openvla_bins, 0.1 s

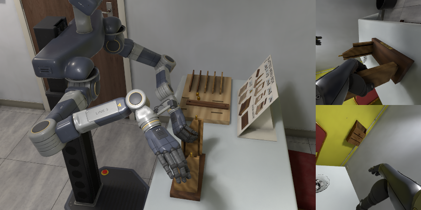R 53 192 949, 24 94 23, 45 10 -89, 96, tips 15 -12 123, 21 106 124, 4 106 125, -13 107 122, -28 104 102. L 150 145 1412, 77 59 24, 26 -64 72, 13, tips 15 -30 125, 21 -58 126, 3 -57 125, -12 -55 121, -28 -54 109. Base. Camera 1084, -3 -81 -58

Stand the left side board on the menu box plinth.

128 128 128 128 128 128 255 128 128 128 128 128 128 128 128 128 128 128 128 128 128 128 128 129 129 128 128 128 1 128 128 128 128 128 128 128 128 128 128 128 128 128 128 128 128 128 128
